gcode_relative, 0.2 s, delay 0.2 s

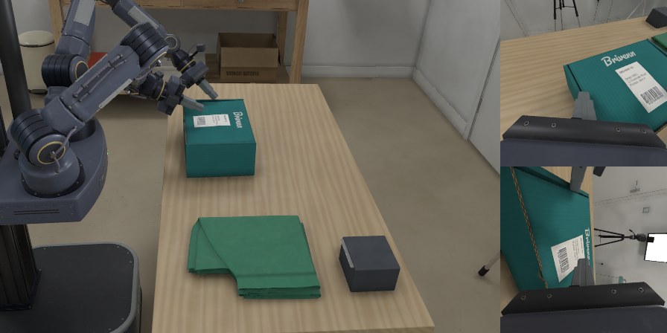R 465 136 166, 90 0 -44, 44 0 90, 0. L 522 284 136, 65 -37 -66, -50 -87 0, 0. Base. Camera 380 -1384 926, 14 83 -54, 99 -14 5

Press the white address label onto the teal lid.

T1 G91 G1 X30.8 Y0.1 Z-14.8 A0.0 B2.8 C-0.4 S0.0
T2 G91 G1 X0.2 Y0.0 Z0.9
